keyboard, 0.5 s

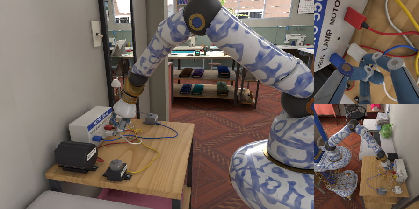R -175 390 781, -41 91 5, 88 41 -24, 8, tips 0 21 116, 7 -1 143, -7 -1 143. Base. Camera 448, -1 33 94, 100 3 0

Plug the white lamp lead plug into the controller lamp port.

> a7 w2 z5
